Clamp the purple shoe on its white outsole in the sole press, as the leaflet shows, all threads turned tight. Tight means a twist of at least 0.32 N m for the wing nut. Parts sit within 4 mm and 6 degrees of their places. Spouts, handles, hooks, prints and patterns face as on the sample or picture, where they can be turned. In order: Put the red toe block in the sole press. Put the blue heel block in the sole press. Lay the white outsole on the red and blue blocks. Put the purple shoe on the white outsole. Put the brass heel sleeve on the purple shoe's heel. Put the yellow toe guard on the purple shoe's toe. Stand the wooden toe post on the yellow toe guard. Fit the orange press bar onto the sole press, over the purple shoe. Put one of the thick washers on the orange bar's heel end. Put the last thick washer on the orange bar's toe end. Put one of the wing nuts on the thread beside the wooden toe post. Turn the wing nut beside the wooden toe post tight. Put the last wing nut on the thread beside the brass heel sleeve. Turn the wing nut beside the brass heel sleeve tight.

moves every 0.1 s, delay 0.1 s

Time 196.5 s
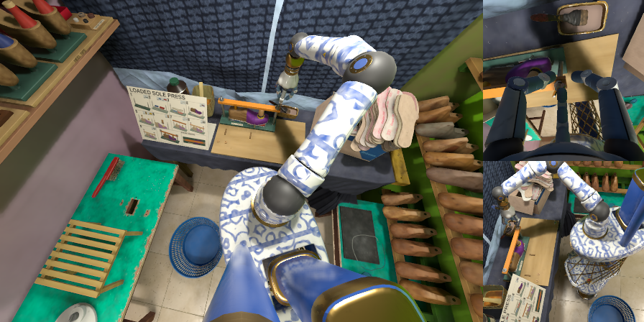C566 R549650409501600501572500431027t500478647i519511646m482508645e570561335 E485566

R490517492500447500500
R498514498500467500500
R499505500500488500500
R499500500m499501500
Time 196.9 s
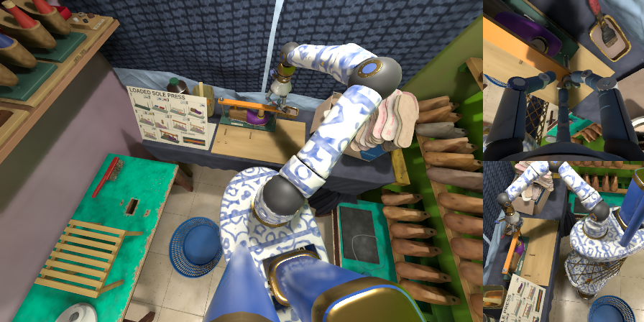C566 R543655404502600501600498494028t500478647i519511646m481510646e573564334 E485566

hold
R501500500500504500500
R501499502499524500500
R501499504499546500500
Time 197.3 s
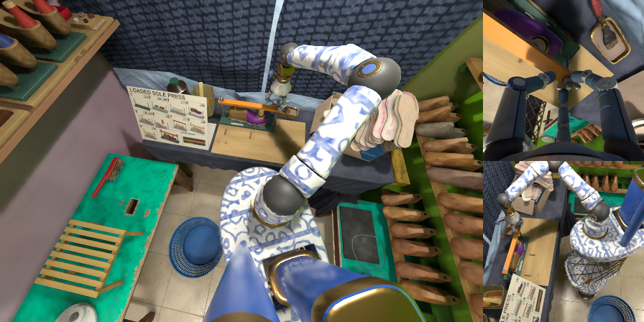C566 R543655404502600501600498494029t500478647i519511646m480511646e573564334 E485566

R503499504500557500500
R504499504500559500500
R504499503500559500500
R505500503500559500500
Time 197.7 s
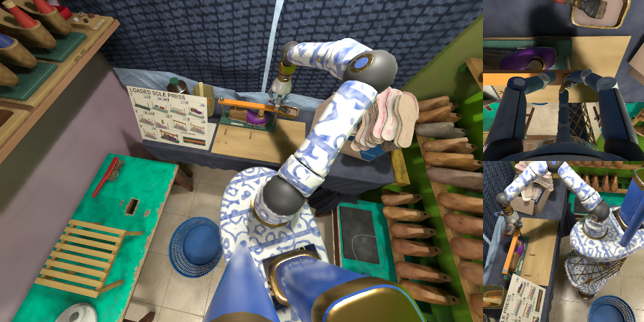C566 R544655406501600500569499427030t500478647i520510646m480512647e568560335 E485566

R505500501500558500500m501498500
R506499500500560500500i499502500m501497500
R505500499499559500500
R505500498499560500500i499503500m502496499e494495500
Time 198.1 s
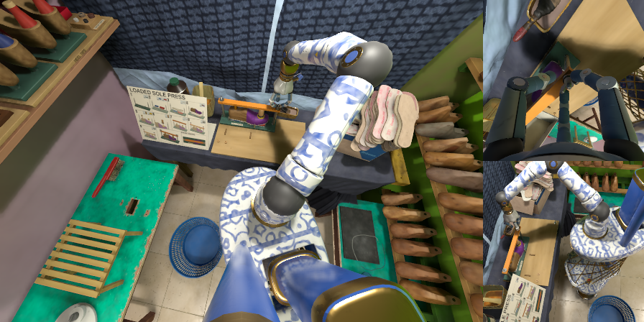C566 R546655407501600500489501401030t500478647i520509646m479514647e563556335 E485566

R504500497499560499500m502495499e498496498
R504498496500552499500m502493498e502497497
R501489497500513500500i498504500m502495499e506498494
R499482498500471500500m502495499
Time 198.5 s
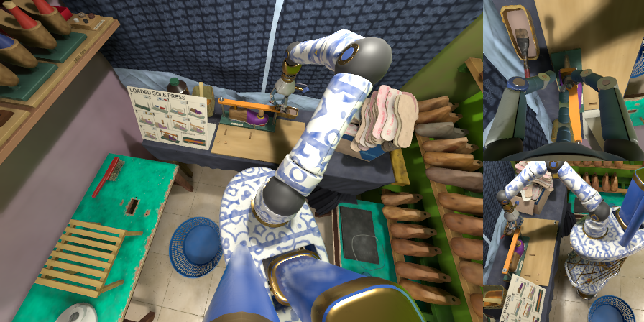C566 R548655405501600500419501441030t500478647i520511647m480512647e561555335 E485566

R499486499500450500500m502496499
R499495499500446500500i500499500m500501500
R499500499500446500500i501498500m499503500
R498500499500445500500
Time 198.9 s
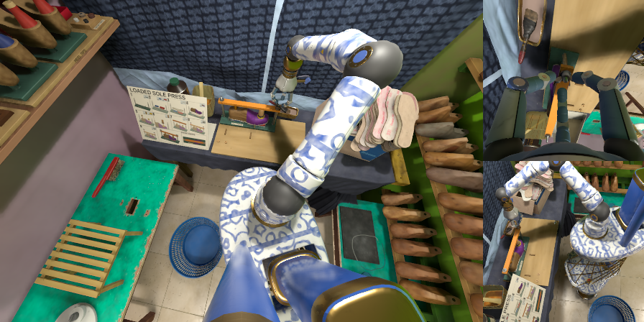C566 R547649405501600500464501407028t500478647i519514647m482508646e566555332 E485566

R498500499500445500500
R498500499500445501500i500499500
R498500499500445501500
R498500499500445500500
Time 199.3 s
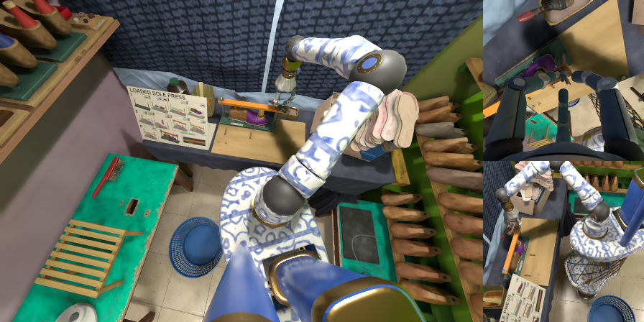C566 R547649404502600500542499409029t500478647i520512647m481511646e571560332 E485566

R499500499501446500500
R499500499500447501500
R499503499500446501500
R499506500500449500500
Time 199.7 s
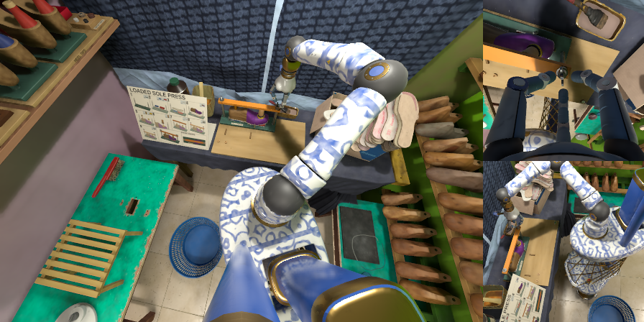C566 R546649404501600500595499468029t500478647i519511646m481511646e576565332 E485566

R499511500500468500500
R500516500500488500500
R500513500
R500507500
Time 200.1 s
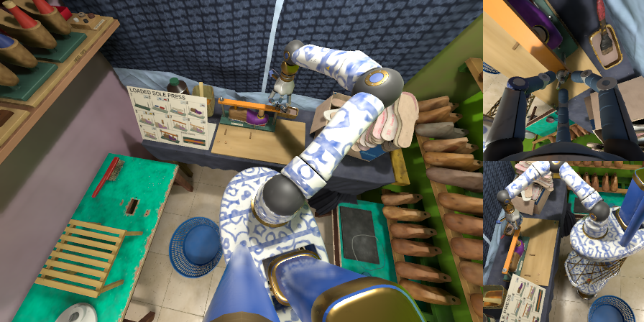C566 R546654404502600500599498516029t500478647i519511646m481511646e579570333 E485566

hold
R500501499
hold
R500500500
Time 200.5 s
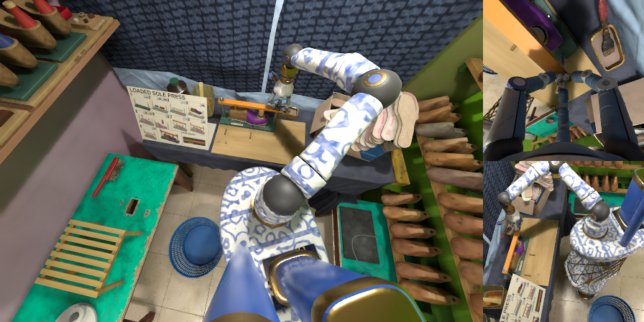C566 R546656404501600500599499516029t500478647i519511646m481511646e579571334 E485566

Rt500503500i498499500m502499500
R500500500500499500500t500508500i493496500m507496500
Rt500503499i498499499m502499499
Rt500508496i489493495m511494495
Rt500501500i497498500m503499500
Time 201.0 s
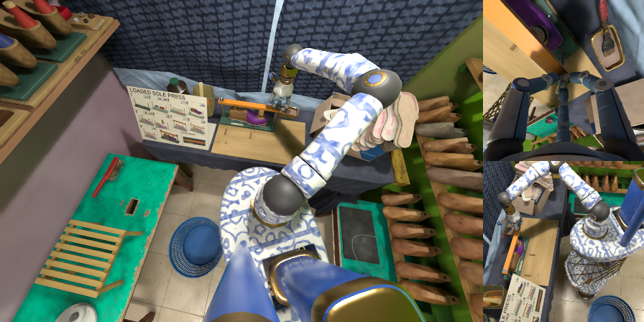C566 R546656404501600500599499516019t500483647i516509647m484509646e579571334 E485566

Rt500498501
R500499501501501500500t500502499i499499499m501499499
R500500501501507500500t500511494i488493492m512493492
R500500500500515500500t500517491i481489487m519489487
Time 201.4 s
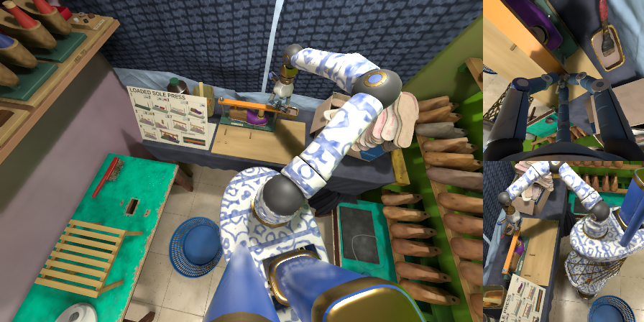C566 R546656404501600501599498516015t500482646i512507646m487508646e579570334 E485566

R500499499500529500500t500512494i487492492m514492491
R500499499500540500500t500512494i487493492m514491491
R500499499500546500500t500511495i488495493m512490492
R499499500500548500500t500512494i486495492m511489492
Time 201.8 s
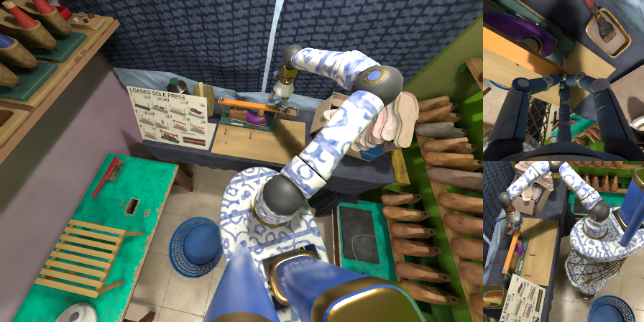C566 R546656404502600501597499477011t500485645i511505644m491509644e577568333 E485566

R499499500500548500500t500511495m510489493
R499499499500547500500i487495493
R499499499500547500500t500512493i484494490m512486490
R499499500500548500500t500515492i482493489m514484488
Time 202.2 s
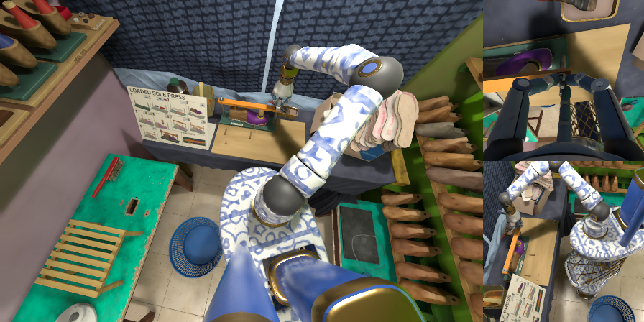C566 R546656404502600501560500420011t500485645i511505644m491509644e573562333 E485566

R499499500500547500500t500513493i484494491m510485491
R499499500500547500500t500515492i482493489m512483489
R499499500500547500500t500517491i480492487m513480487
R498499501500548500500
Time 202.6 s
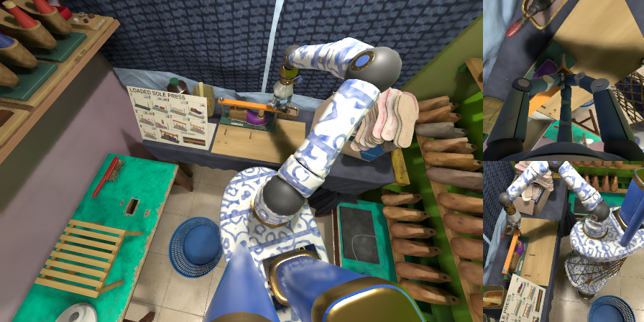C566 R545656403502600501495501400010t500485645i510505644m493510644e567558334 E485566

R498498501499543500500t500517490i480493487m511479487
R499499501499537500500m508478488
R499499502500530500500t500519489i480495488m504477490
R498500503500523500500t501521488i482493489m500478494
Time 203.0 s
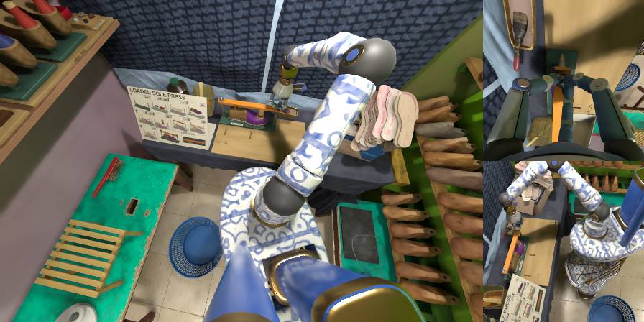C566 R545656403502600501438502421006t500485645i508502642m500510639e562554334 E485566

R498500502500517500500t501519489i483494489m498477495
R499501502500513500500t501520489m496477496
Rt501521489i481494488
R500501502t501521488i480494488m492477497
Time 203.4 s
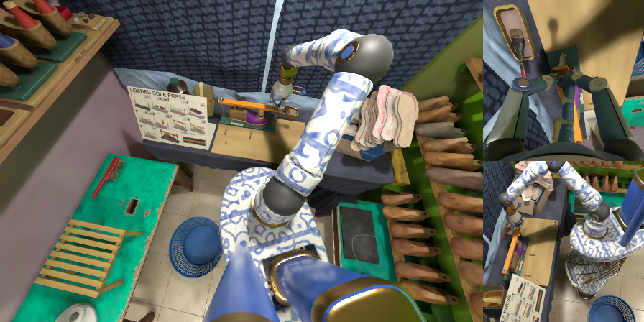C566 R545656403502600501420502440008t500483646i510500642m504509638e560553334 E485566

Rt501522487
Rt502522487
R500500501500500500500t502522487
Rt502522487m492478498
Rt502523487
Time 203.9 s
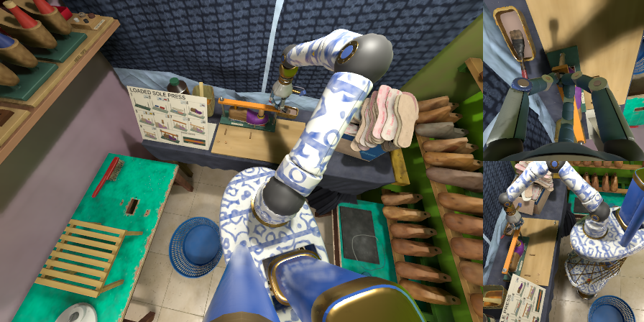C566 R545655403502600501420502440008t500483646i510500642m504509638e560553334 E485566

Rt502523486
R500500500500500500500t502523486m491478497
Rt502523486
Rt502523486
Ri481494487
R500500500500500500500
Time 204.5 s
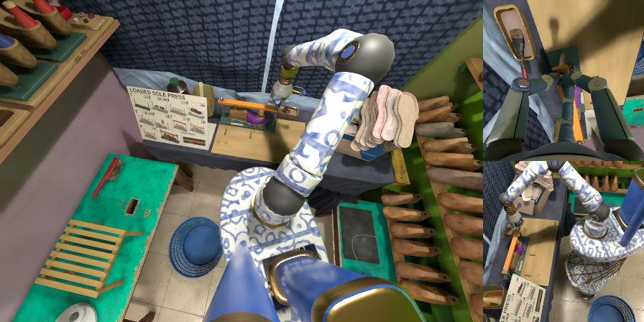C566 R545655403502600502421502439008t500483646i509500643m503509639e560552334 E485566

Rm490479498
Ri482494488
hold
Rm490479498
R500500501499499500500t500513493i491496494m494491499
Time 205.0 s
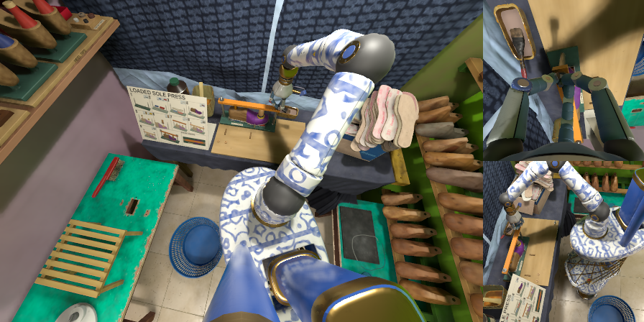C566 R545655403502600502421502438007t500483646i509500642m503509639e560552334 E485566

R501501502499491500500t500501500i502499500m497500500
R501501502499482500500t500499500i504499501m496502500
R500501502500477500500t500498500i504500501m496502501
R500501501500480500500t500497500i504501501m496502501
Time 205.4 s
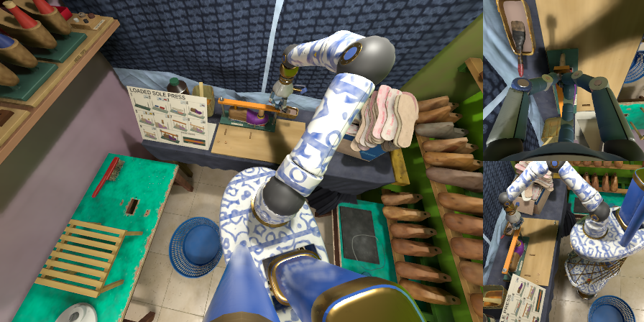C566 R545655403501600501434502425010t500483646i512500643m501510638e561554334 E485566

Rt500497500i503501500
R500501501500497500500t500492501i509508502m486504505
Rt500494501i511510503m481504507
Ri508510503m477505508
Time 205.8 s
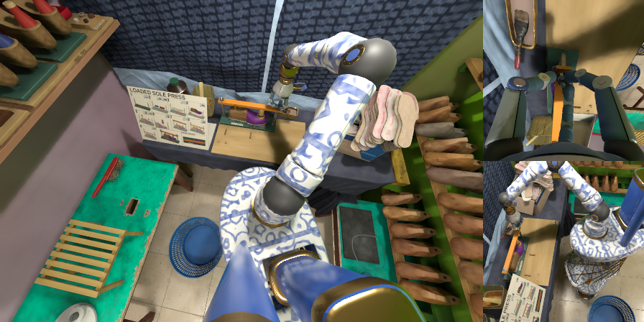C566 R545656404501600501444502417020t500477646i518504644m497512639e563555334 E485566

Rt500499500m476504508
R500500501500496500500m479501506
R500499500500489500500i500502501m488497503
R500493499500487500500m502497500
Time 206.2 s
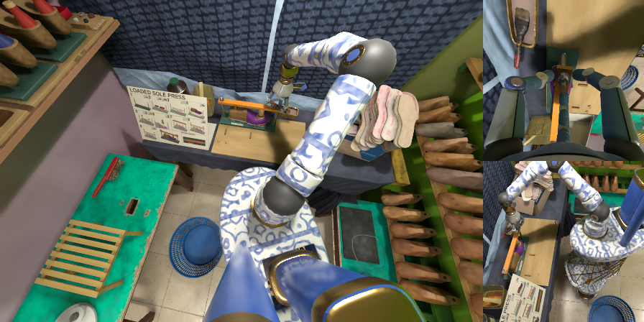C566 R545656404501600501448501414041t500474647i523511646m471517648e563555334 E485566

R500483500500492500500i499501500m508497498
R501478498500497500500
R503480494500498500500
R505488485500497500500
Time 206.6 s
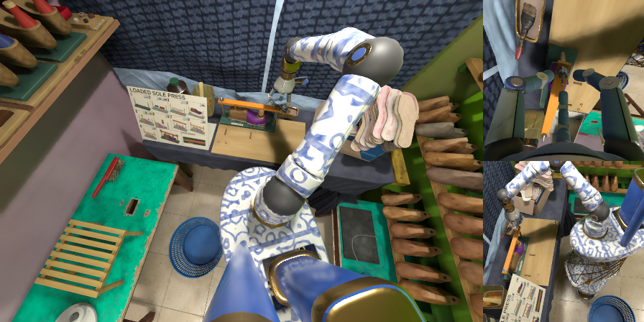C566 R545649403501600501457501409037t500474647i523513647m476514647e563553332 E485566

R509497475500496500500
R514504465500495500500
R517507457500494500500
R518508453499493500500
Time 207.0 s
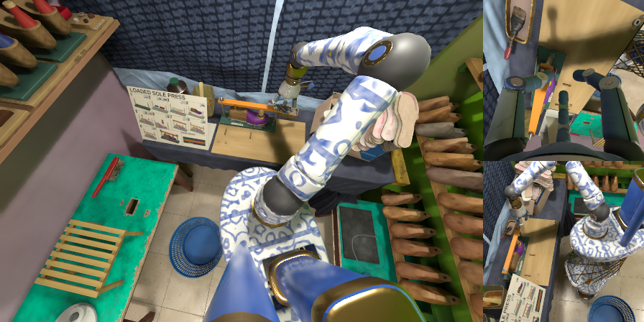C566 R550648391502600502464502407036t500474647i523513646m477513647e565547323 E485566

R518509451499493500500
R518509450499493500500
R518509451500493500500
R519509451500492500500
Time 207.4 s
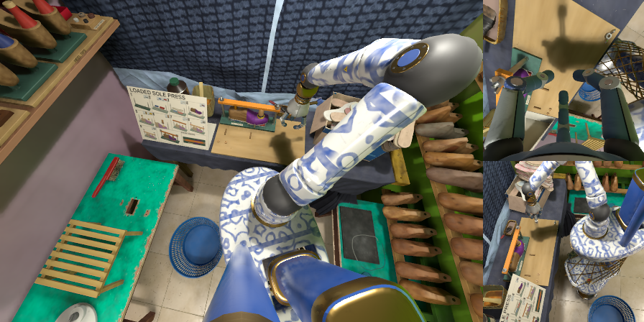C566 R558652370502600501474502404036t500474647i523513646m477513647e567540309 E485566

R519509451499492500500
R519512454499492500500
R519519460499493500500
R520529469499493500500
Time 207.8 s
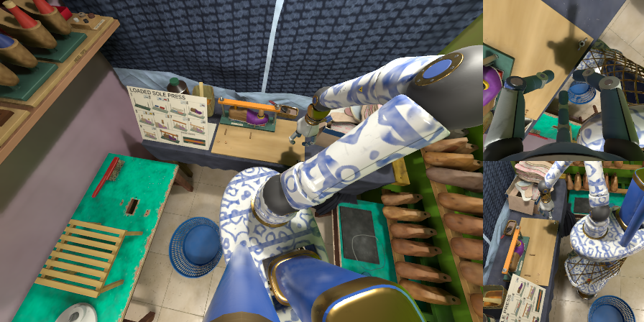C566 R566658350502600501485501401036t500474647i523513646m477513647e567535296 E485566

R520540482499493500500
R518546492499493500500
R516544497500494499500e527528523
R513538498500494499500e522525521
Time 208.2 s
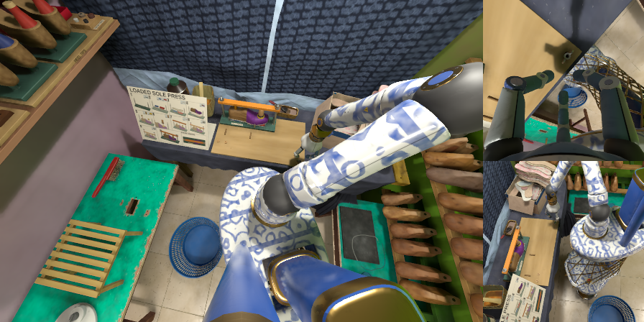C566 R574675343501600500496500400036t500474647i523513646m477513647e577542298 E485566

R509530499500495499500e514520519
R506520500500496499500
R503509500
R501502500
